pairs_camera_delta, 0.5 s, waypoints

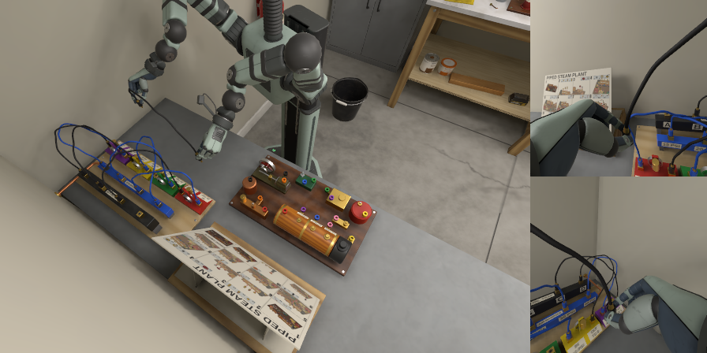R -450 -271 1001, -13 93 35, -98 -18 12, 3, tips 13 29 104, 13 50 106, 6 38 52, -8 36 46. L -211 -69 892, -62 50 60, -3 -78 62, 3, tips 12 -28 105, 13 -49 106, 6 -38 52, -8 -36 47. Base. Camera 994, -5 -51 -86

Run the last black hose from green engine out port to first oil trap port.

R: position x=+43 y=+73 z=+24 rotation rx=-6.0 ry=+2.4 rz=+2.6 grip=-3 thumb thumb_x=+2 thumb_y=+13 thumb_z=-4 index index_x=+2 index_y=-12 index_z=-4 middle middle_x=+0 middle_y=+0 middle_z=+0 ring ring_x=+0 ring_y=-1 ring_z=+1 | L: position x=-62 y=+10 z=-61 rotation rx=+2.9 ry=-5.3 rz=-0.8 grip=-3 thumb thumb_x=+2 thumb_y=-11 thumb_z=-4 index index_x=+3 index_y=+13 index_z=-5 middle middle_x=+0 middle_y=+0 middle_z=+0 ring ring_x=+0 ring_y=+0 ring_z=+0 | base forward=+0 left=+1 turn_left=+0.0
